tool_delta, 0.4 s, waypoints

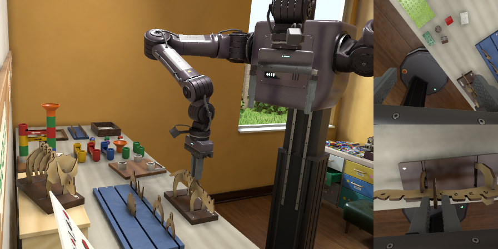R 58 384 1017, 0 100 0, -45 0 89, 16. L 212 99 722, 1 100 0, -97 0 24, 110. Camera 512, 1 21 98, 100 -7 0

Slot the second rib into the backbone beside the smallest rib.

R502499477500500508500 L500500500
